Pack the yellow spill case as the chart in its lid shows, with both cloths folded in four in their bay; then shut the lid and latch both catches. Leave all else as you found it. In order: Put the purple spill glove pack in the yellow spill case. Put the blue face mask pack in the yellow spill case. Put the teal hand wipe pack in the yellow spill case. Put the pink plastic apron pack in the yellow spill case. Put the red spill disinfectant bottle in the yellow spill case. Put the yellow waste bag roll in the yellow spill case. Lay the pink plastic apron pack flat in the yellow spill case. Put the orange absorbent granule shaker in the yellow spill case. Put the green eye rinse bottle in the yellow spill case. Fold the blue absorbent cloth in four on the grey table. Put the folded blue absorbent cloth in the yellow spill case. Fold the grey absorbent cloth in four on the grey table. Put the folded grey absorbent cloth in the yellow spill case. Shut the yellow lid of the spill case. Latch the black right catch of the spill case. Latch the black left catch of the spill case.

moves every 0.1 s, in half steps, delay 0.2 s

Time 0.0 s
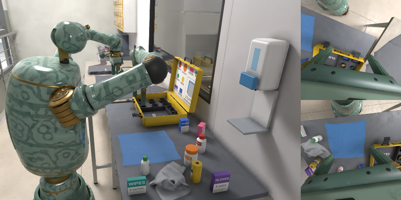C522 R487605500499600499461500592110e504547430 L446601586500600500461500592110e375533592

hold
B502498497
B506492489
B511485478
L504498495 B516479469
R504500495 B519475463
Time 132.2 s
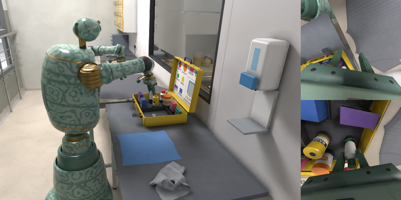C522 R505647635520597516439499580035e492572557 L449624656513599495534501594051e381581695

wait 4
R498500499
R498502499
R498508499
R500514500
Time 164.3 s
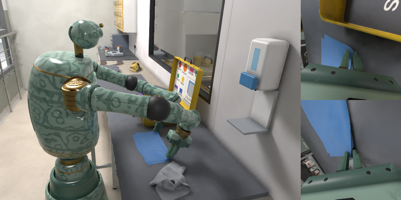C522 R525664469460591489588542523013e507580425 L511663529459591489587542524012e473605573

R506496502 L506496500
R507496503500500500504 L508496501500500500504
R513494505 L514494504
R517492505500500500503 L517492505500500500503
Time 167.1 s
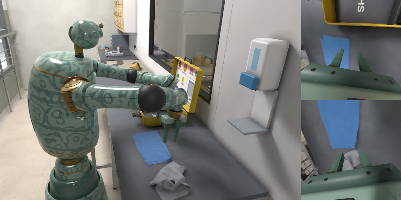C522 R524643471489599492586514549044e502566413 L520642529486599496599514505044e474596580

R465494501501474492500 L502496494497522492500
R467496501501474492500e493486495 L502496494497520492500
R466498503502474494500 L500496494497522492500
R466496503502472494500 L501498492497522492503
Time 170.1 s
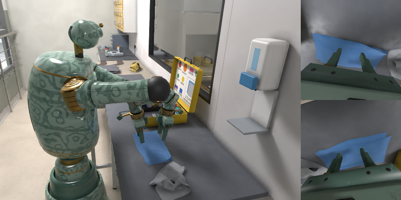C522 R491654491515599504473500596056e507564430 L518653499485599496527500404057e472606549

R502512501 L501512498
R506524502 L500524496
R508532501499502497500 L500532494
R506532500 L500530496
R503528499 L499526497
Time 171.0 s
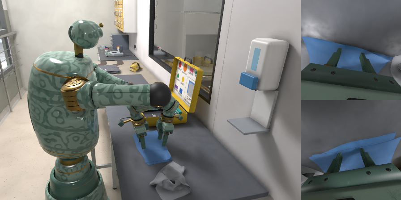C522 R493663491516599504474500597056e509571433 L518662498485599496527500404057e470608546

R498508499 L500506500500500500497
L498504499
R498502499
hold
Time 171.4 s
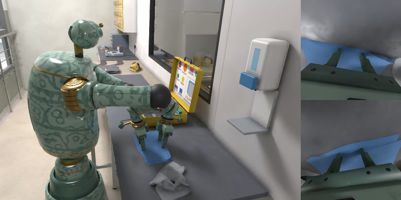C522 R493666491516599504474500597056e509573433 L518665498485599495526500404054e470609545

hold
hold
L500504500500500500503
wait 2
L499504502500500500497
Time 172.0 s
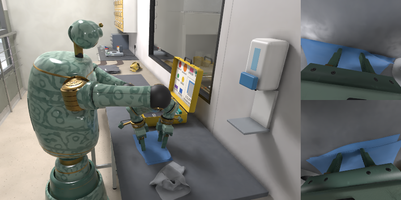C522 R493666491516599504474501597056e509573433 L518665498485599495526499404056e470609545

hold
hold
hold
R500502500499500502494 L499504502500500500497
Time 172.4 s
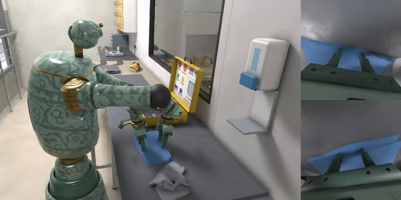C522 R493666491516599504474501597056e509573433 L518665498485599495526499403054e470609546

hold
hold
hold
R500502500502500501496 L498504499500498500495
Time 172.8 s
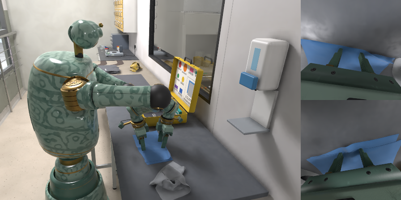C522 R493666491516599503474501597050e509573434 L518665498485599495526499403051e470609546

hold
hold
hold
R498502499500500500495 L499504502500500500495
hold
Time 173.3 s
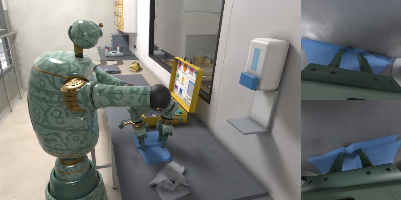C522 R493666491515599504474500597046e509573433 L518665498486599495527499404046e470609546

hold
hold
R500502500500500500495 L499502502500500500495
hold
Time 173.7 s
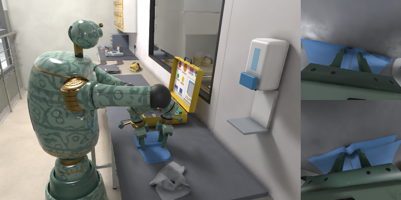C522 R493666491516599504474500597041e509573433 L518665498486599495527499404041e470609546

hold
hold
R500502500500500500495 L500504500502500501495
hold
hold
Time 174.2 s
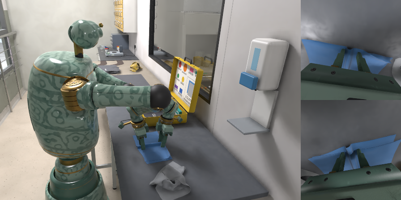C522 R493666491516599504474501596036e509573433 L518665498486599495527499404037e470609546

hold
R500502500502500501496 L499504502500500500496
hold
R500502500500500500500
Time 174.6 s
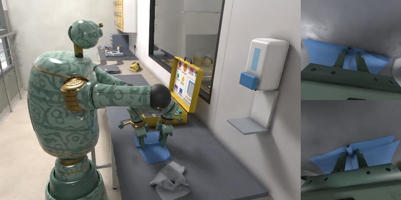C522 R493666491516599503474501596032e509573433 L518665498486599496527500404032e470609545

hold
R500502500500500500495 L499504502500500500494
hold
hold
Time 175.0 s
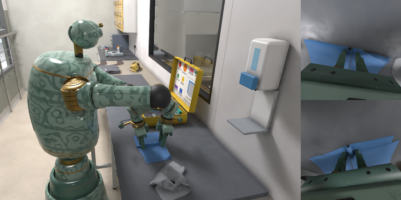C522 R493666491516599504474501596028e509573433 L518665498486599496526500404028e470609546

hold
R498502499500500500495 L499502502499500502495
hold
hold
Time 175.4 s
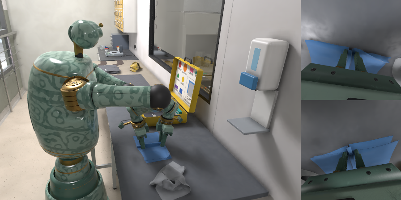C522 R493666491516599504474501596018e509573433 L518665498486599496526499404018e470609546

hold
R499502502500500500495 L500504500500500500496
hold
hold
hold
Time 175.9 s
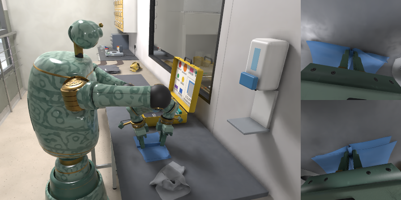C522 R493666491516599504474501596013e509573434 L518665498485599495526499404014e470609546

R498502499502500501496 L499504502502500501495
hold
hold
hold
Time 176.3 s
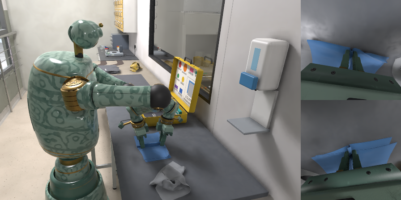C522 R493666492516599504473500596011e509573433 L518665498485599495526500403011e470609545

R500502500499500502495 L499504502500500500495
hold
R500502500500500500495 L500504500
R498502499500500500495
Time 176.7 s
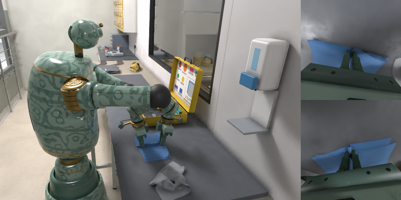C522 R493666491516599504473500596010e509573433 L518665498485599496526500403009e470609545

hold
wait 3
R499502497 L499500502
R499498497 L499498502
R498490499 L500492500
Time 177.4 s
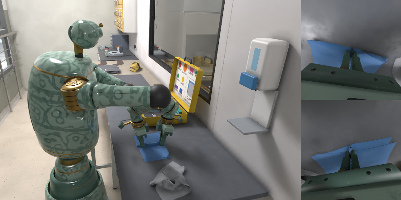C522 R493666492516599504473500596005e509572433 L518665498485599496526500403009e470609545

R497484501500500500490 L500484500
R498478499 L500478500
R498474499 L499474502
R498472499 L500472500
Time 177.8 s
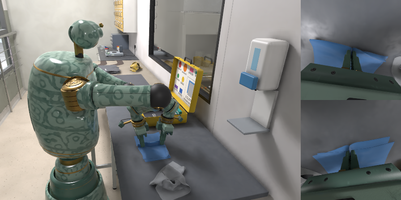C522 R493664492516599504473500596004e509571433 L518663498485599496526500403004e470609546

R498470499 L500470500
R497466501 L500466500
R497464501 L499464502
R498462499 L499460502500498500500
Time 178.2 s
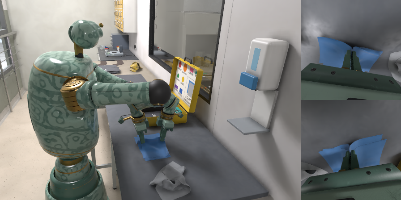C522 R493658491516599504473500596004e508567431 L518657498485599496526500403004e471607547

R498456499 L500456500
R498454499 L500454500
R498454499 L500452500e512466512
R498454499 L500452500e512462512
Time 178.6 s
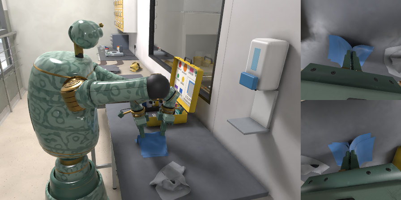C522 R493650491516599504473500596004e506561429 L518649498485599495527500404004e473603548

R499452502 L500452500e510466508
R497450501 L500450500e510462508
R498452499 L501450503e510456508
R498454499 L501452503e507460505
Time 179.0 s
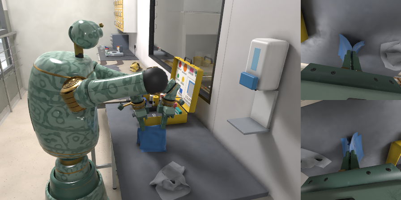C522 R493639491516599504473500596004e504554426 L518638498485599495527500404004e475596550

R497452501 L500452500
R498452499 L500450500
R498452499 L500450500
R498452499 L500452500
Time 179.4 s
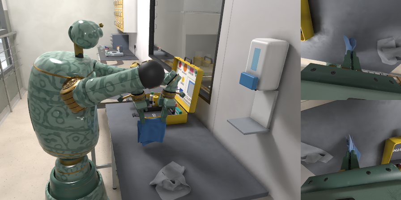C522 R493629491516599504473500596004e501548424 L518628498485599496526500404004e477588551

R498452499 L500452500
R498456499 L499456502
R497464501500502500500 L499462502
R499476502 L502474501
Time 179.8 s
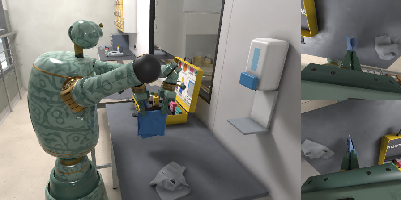C522 R493618491516599504473500596004e497543421 L518618498485599496526500404004e477580551

R500486500 L502486501
R498492499 L502492501
hold
hold
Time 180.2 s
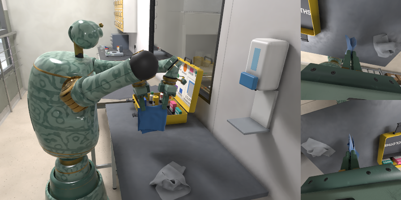C522 R493613491516599504474500597004e495541420 L518612498485599496526500404004e477576550

L499500502
hold
hold
hold
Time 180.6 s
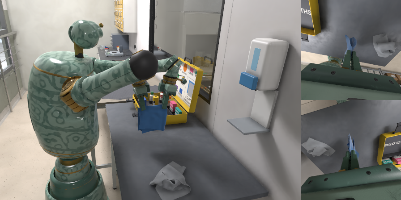C522 R493613491516599504474500597004e495540420 L518611498485599496526500404004e477576550

hold
hold
hold
hold
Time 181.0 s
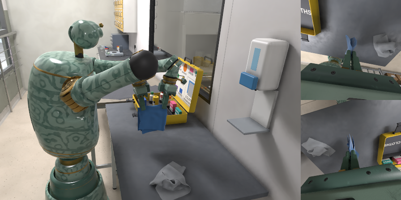C522 R493613491516599504474500597004e495540420 L518611498485599496526500404004e477576550

hold
hold
hold
B500501500
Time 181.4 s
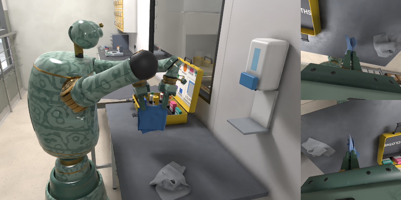C522 R493613491516599504474500597004e495540420 L518611498485599496526500404004e477576550

B501510500
B502526500
B504540500
B505547501
